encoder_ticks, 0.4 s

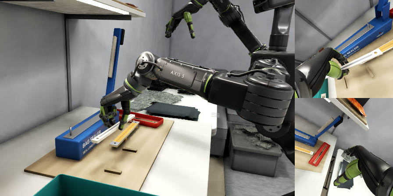R joints 137 5 -84 81 -82 98 -103, 422 69 406, 0 0 -100, 100 0 0, 96, tips 15 -12 123, 21 106 124, 4 106 125, -13 107 122, -28 104 102. L joints 106 96 -97 109 72 -64 32, 445 499 121, 2 -1 -100, -97 -25 -2, 12, tips 15 -29 125, 25 -55 126, 7 -58 125, -10 -42 56, -22 -42 51. Torso joints 323. Base. Camera 39 1050 385, 46 -85 -25, -87 -48 4
3612,2105,1096,2969,1117,3168,878,96,15,-12,123,21,106,124,4,106,125,-13,107,122,-28,104,102,3249,3135,944,3294,2872,1318,2414,12,15,-29,125,25,-55,126,7,-58,125,-10,-42,56,-22,-42,51,323,0,0,2048

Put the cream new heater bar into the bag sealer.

3612,2105,1096,2973,1117,3168,881,96,15,-12,123,21,106,124,4,106,125,-13,107,122,-28,104,102,3319,2945,857,3137,2872,1329,2490,0,19,-53,117,21,-42,121,5,-48,120,-11,-42,57,-21,-41,52,324,0,0,2048
